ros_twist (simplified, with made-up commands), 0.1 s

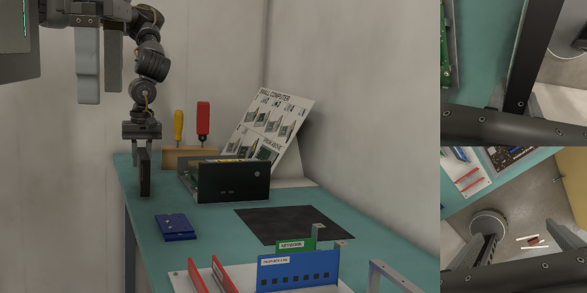R 426 -468 361, 0 0 -100, 0 -100 0, 110. L 362 322 67, 0 1 -100, -98 -22 0, 26. Base. Camera 539 -981 411, 4 98 -21, 100 -3 4

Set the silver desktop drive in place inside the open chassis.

right_twist: {linear: {x: 0.000, y: 0.000, z: 0.000}, angular: {x: 0.00, y: 0.00, z: 0.00}}
right_gripper: {position: 0.110}
left_twist: {linear: {x: -0.056, y: -0.094, z: 0.028}, angular: {x: 0.02, y: 0.02, z: 0.92}}
left_gripper: {position: 0.000}
cmd_vel: {linear: {x: 0.000, y: 0.000}, angular: {z: 0.00}}
